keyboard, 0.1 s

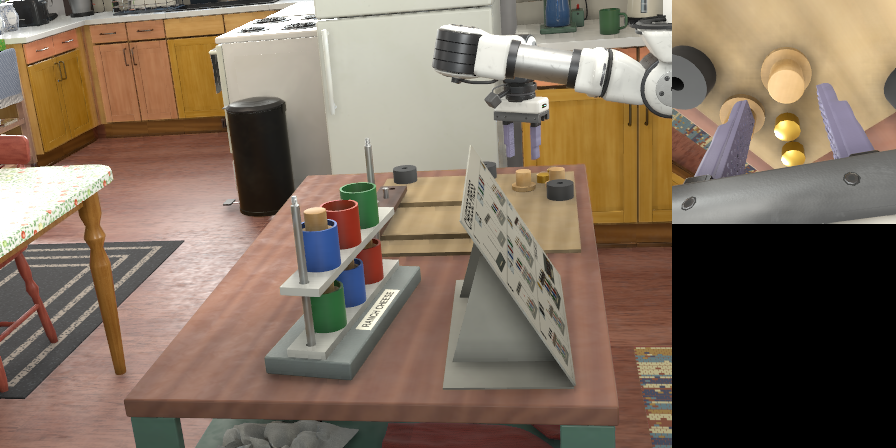R 356 549 2026, 0 100 -1, -76 0 65, 50. Base. Camera 1501, -3 31 95, 99 10 0

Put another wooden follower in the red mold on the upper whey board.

-
